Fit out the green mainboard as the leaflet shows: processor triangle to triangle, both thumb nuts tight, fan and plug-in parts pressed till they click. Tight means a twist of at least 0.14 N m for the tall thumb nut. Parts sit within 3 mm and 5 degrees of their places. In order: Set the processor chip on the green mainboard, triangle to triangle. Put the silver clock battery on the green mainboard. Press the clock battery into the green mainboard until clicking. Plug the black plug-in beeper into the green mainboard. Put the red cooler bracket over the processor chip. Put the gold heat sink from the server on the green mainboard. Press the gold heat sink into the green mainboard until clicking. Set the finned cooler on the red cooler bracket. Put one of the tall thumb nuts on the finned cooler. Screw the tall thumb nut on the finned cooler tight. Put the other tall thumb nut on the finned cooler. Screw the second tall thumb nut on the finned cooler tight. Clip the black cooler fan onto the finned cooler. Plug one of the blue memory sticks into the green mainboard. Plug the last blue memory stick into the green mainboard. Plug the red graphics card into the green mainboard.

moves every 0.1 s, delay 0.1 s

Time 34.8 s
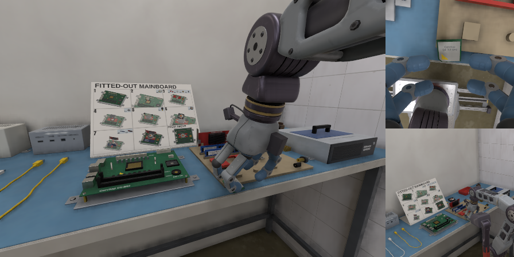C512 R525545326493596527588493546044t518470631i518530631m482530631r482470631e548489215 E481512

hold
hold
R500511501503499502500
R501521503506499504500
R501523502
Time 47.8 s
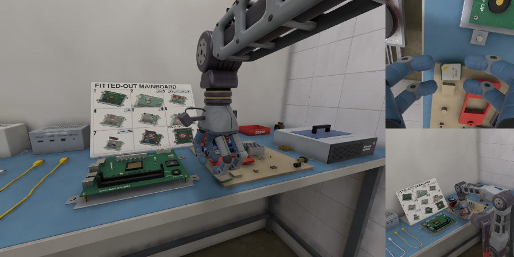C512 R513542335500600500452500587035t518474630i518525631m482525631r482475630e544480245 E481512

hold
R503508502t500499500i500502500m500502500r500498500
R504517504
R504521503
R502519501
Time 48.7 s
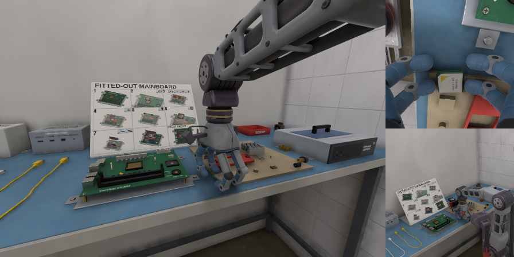C512 R514552336500600500452500588038t518473630i518527631m482527630r482473630e544480246 E481512

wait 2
Rt500504500i500496500m500497500r500503500
Rt500506500i500495500m500495500r500504500
Ri500495500r500505500
Ri500495500m500495500r500504500
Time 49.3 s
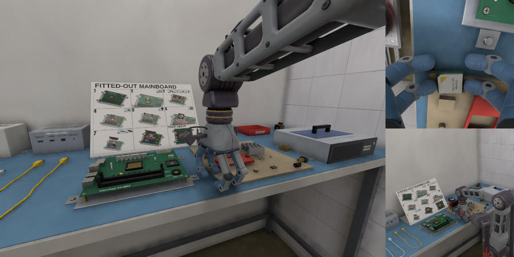C512 R514552336500600500452500587030t518478630i518524631m482524630r482476630e544480246 E481512

Ri500496500m500496500r500504500
Rt500501500m500500501r500500501
Rt500497500m500498500r500502500
Rt500499499i500496498m500495498r500505498
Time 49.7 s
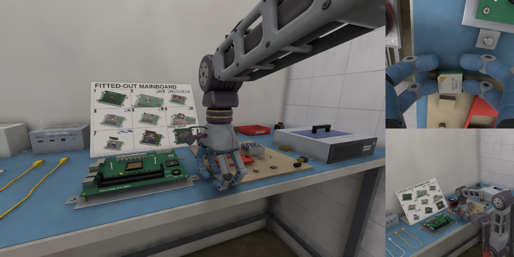C512 R514552336500600500452500588024t518480630i518519631m482523631r482477631e544480246 E481512

Rt500500499m500494498r500506498
Rt500503499i500495498m500493498r500507498
Ri500497499
hold
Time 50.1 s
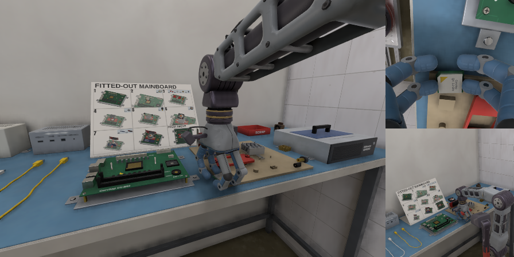C512 R514552336500600500452500588019t518480629i518515629m482523631r482477631e544480246 E481512

hold
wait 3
R500496500
R500490500
R499482500
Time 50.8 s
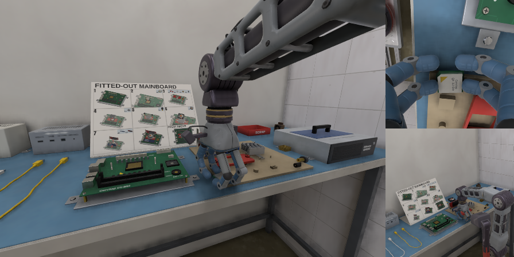C512 R514550336500600500452500587017t518481629i518514628m482523631r482477631e544480246 E481512

R495476501m500493497
R478473504500502500500
R460475507500504500500
R447481509500504501500
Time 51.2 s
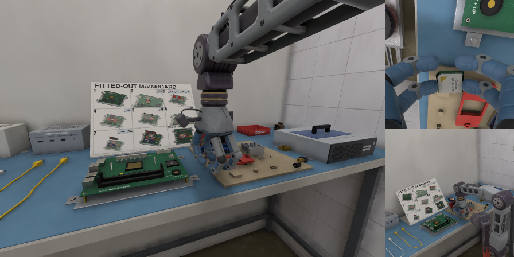C512 R506540336500600500453500589017t518481629i518514628m482523631r482477631e544480249 E481512

R443486509500504501500
R442490510499505501500
R441492510500505501500
R441494511500505501500
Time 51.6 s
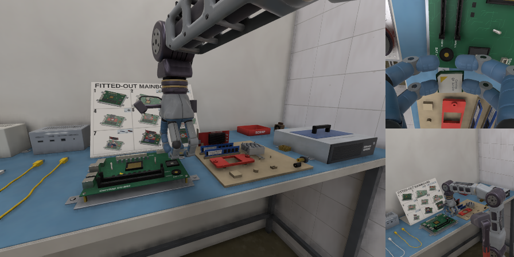C512 R483536341500600500460500591017t518481629i518514628m482523631r482477631e537479263 E481512

R441495510500505501500
R441499511500505501500
R445505509500505501500
R462517506
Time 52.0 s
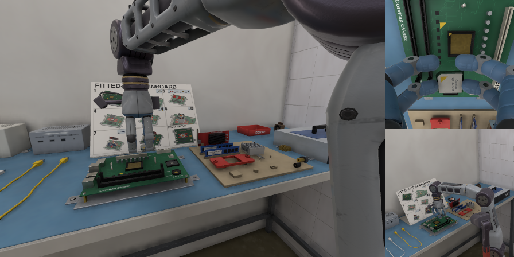C512 R459535344500600500466500594017t518481629i518514628m482523631r482477631e524482275 E481512

R481525503
R495520501
hold
hold
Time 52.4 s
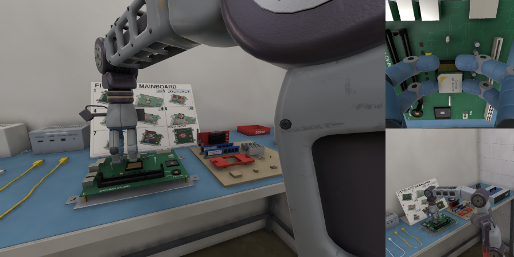C512 R454543345500600500467500594017t518481629i518514628m482523631r482477631e522482278 E481512

hold
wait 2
R500502499
R500503499
R500504499
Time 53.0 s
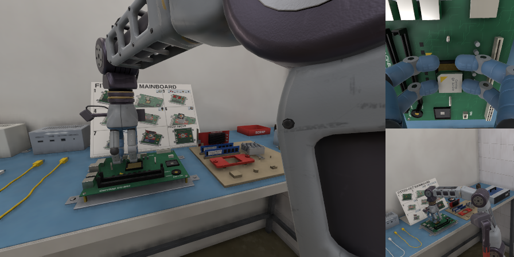C512 R454543345499600500467500594017t518481629i518514628m482523631r482477631e522482277 E481512

R500505500
R500506500
R500506500
R500506500
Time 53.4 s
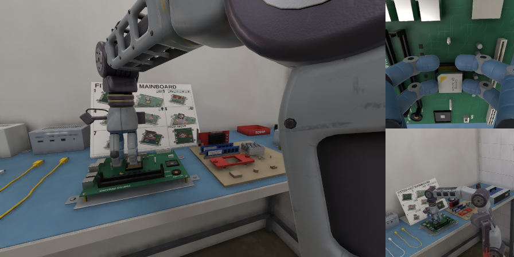C512 R454545345499600500467500594017t518481629i518514628m482523631r482477631e522482277 E481512

R500505500
R500505500
R500505500
R500506500
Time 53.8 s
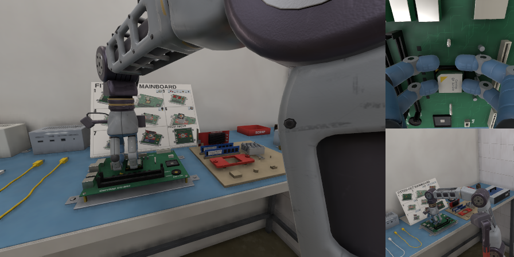C512 R454547345499600500467500594017t518481629i518514628m482523631r482477631e522482277 E481512

R500505500
R500500500
hold
hold
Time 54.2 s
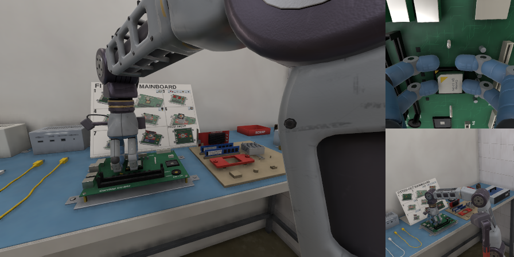C512 R455547343500600500467500594017t518481629i518514628m482523631r482477631e522482276 E481512

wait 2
R500500500
Rt500499500i500501500m500494498r500506498
Rt500497501i500505502m500497499r500503499
Rt500495501i500510502m500501499r500499499
R500499500t500495501i500510502m500502500r500498500
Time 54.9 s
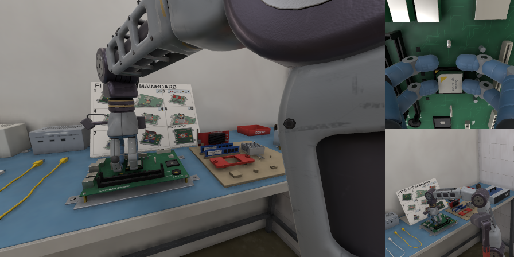C512 R454547345499600500467500594024t518478630i518518630m482523631r482477631e522482277 E481512

Rt500496501r500497500
Rr500498500
R500498500
R500496500
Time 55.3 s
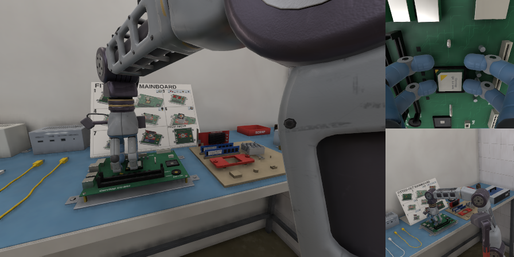C512 R454547345499600500467500594034t518474631i518525631m482525631r482474631e522482277 E481512

R500491500
R500486500
R500482500
R500480500
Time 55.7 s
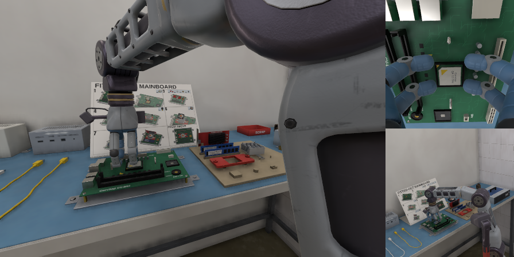C512 R454542345499600500467500594035t518474631i518525631m482525631r482474630e522482277 E481512

R500483500
R500490500
hold
hold
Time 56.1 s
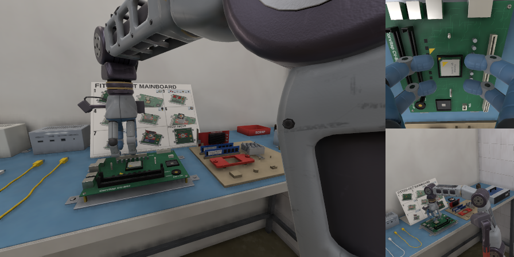C512 R454537345499600500467500594035t518474631i518525631m482525631r482474630e522482277 E481512

hold
R507484503503503503500t500505500i500496500m500496500r500503500
R517470508507506506500t500504499i500497499m500497499r500503499
R535470516514512512500t500508496i500489495m500489495r500511495
R548485524519518517500t500501500i500498500m500498500r500502500
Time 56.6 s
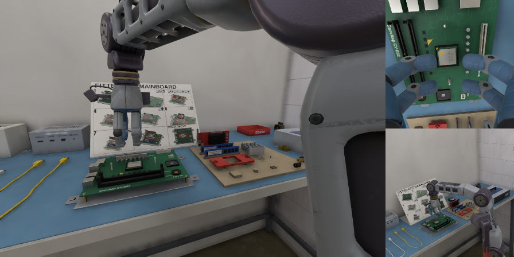C512 R461529347492599509475489596026t518479630i518521629m482521629r482478629e529480271 E481512

R557494527524521520500t500501499i500496499m500496499r500503499
R557499528525521520500t500505498i500491497m500490497r500509497
R557500527526521518500t500498501i500501501m500501501r500500501
R557502528525521516500t500498502i500505502m500505502r500497502
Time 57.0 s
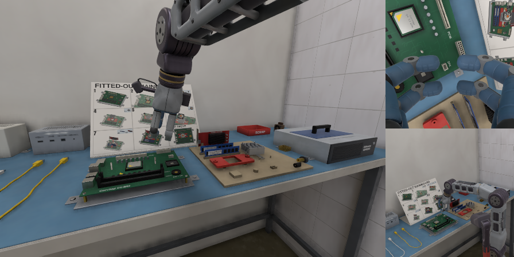C512 R482527361473585545510456589015t518483628i518514627m482513627r482485627e545480250 E481512

R557503529521521512500
R556504530515521509500r500496502
R555504530507520506500i500501501
R556505531500520504500
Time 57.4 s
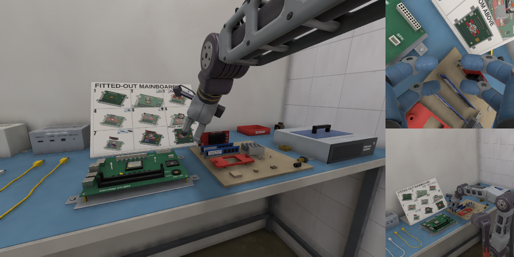C512 R505527373478570568540443571026t518479631i518521630m482521630r482479630e545481239 E481512

R556506532491519501500
R555507533484519500500
R555508534476519500500
R555509535471519500500
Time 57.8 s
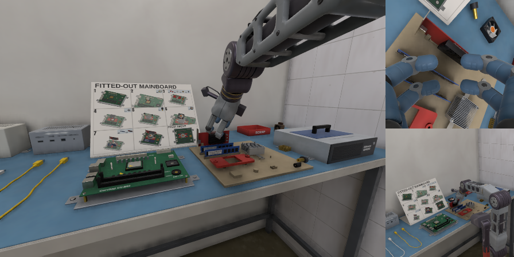C512 R527530386493582557559457569026t518479631i518521631m482521630r482479631e540479256 E481512

R555509534469518501500
R553510533470518501500
R551513532471517502500
R546516529473516502500
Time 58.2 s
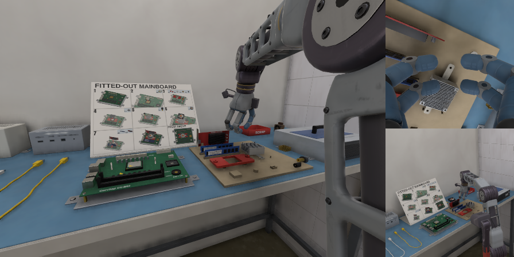C512 R548534398500598520575487564026t518479631i518521631m482521630r482479631e542484291 E481512

R534523522480512502500
R521527513488508501500
R509520506
R504509502498501499500
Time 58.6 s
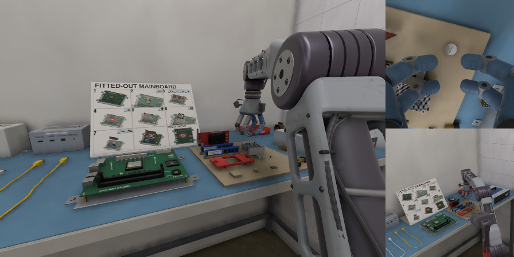C512 R558543404499600500583500556026t518479631i518521631m482521630r482479631e546492310 E481512

hold
hold
hold
R500508500500491500500
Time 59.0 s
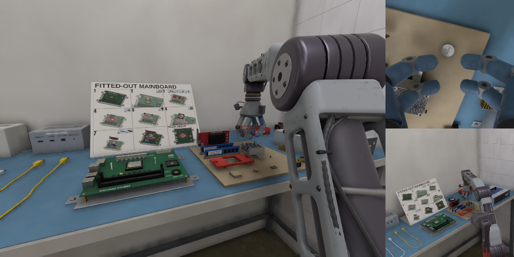C512 R558543404500600500583500556026t518479631i518521631m482521630r482479631e546493310 E481512

R500515500499484500500
R500519500499485500500
R500516500
R500513500
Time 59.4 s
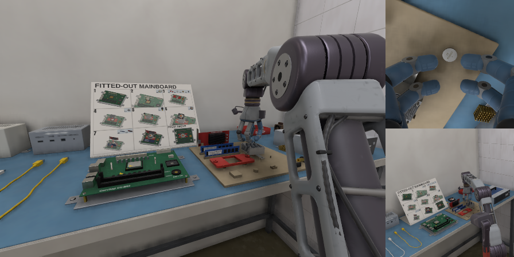C512 R558550404500600499572500569026t518479631i518521631m482521630r482479631e546493310 E481512

R500510500
hold
hold
R500500500
